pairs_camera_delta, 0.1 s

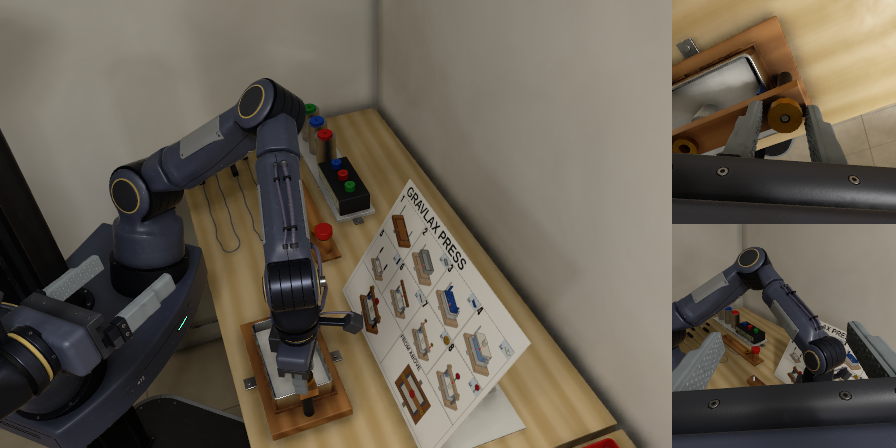R -240 60 694, 49 -55 68, 85 14 -50, 110. L -53 252 1011, 4 74 67, -16 67 -73, 38. Base. Camera 993, -5 -74 -67

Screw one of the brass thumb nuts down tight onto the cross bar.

R: position x=+0 y=+0 z=+0 rotation rx=-0.1 ry=+0.0 rz=+0.0 | L: position x=+0 y=+0 z=-1 rotation rx=-1.2 ry=-20.8 rz=-18.7 | base forward=+0 left=+0 turn_left=+0.0
